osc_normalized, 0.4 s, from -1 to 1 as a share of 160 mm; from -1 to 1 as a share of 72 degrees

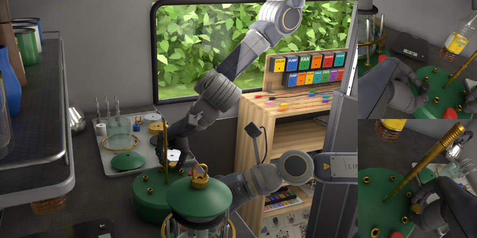R 525 -95 72, 2 0 -100, 55 -83 1, 16, tips 16 32 124, 24 62 125, 7 65 125, -10 43 56, -22 42 50. L 550 26 64, 22 -81 -55, -97 -26 -1, 9, tips 19 -28 124, 17 -60 124, 6 -44 73, -10 -40 64, -21 -39 58. Base. Camera 858 524 503, -45 -80 -40, -87 50 0

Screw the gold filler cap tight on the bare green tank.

[-0.014, -0.005, -0.012, -0.005, 0.013, 0.034, 0.95, 0.008, -0.075, 0.025, 0.003, 0.016, 0.005, 0.003, 0.046, 0.022, 0.000, 0.000, 0.000, 0.000, 0.000, 0.000, 0.000, 0.000, 0.000, 0.000, 0.000, 0.000, 0.76, 0.000, 0.000, 0.000, 0.000, 0.000, 0.000, 0.000, 0.000, 0.000, 0.000, 0.000, 0.000, 0.000, 0.000, 0.000, 0.000, 0.000, 0.000]
